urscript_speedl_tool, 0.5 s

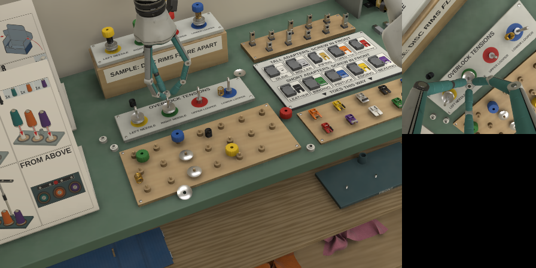R -138 668 822, 0 100 0, 59 0 -81, 14, tips 0 -12 199, 12 7 199, -12 7 199. Base. Camera 732, -6 70 71, 100 9 0

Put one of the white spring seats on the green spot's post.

speedl(in_tool([0.000, -0.001, 0.022, 0.00, 0.00, 0.00]), a=5)
rq_move(254)
set_thumb([0.000, 0.000, 0.000])
set_index([0.000, 0.000, 0.000])
set_middle([0.000, 0.000, 0.000])
set_base([0.000, 0.000, 0.000])
